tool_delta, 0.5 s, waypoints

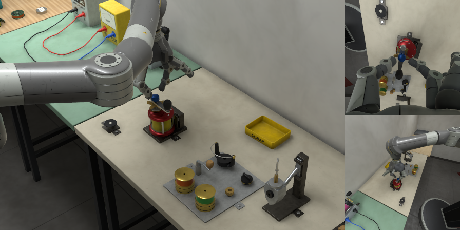R -94 983 1459, 1 100 -1, 73 0 68, 31, tips 0 -28 176, 30 121 160, 0 26 178, -30 121 160. Camera 1159, -2 60 80, 100 4 0

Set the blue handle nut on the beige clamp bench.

R499499514501501566502t500499500i500504497m500501500r500504497
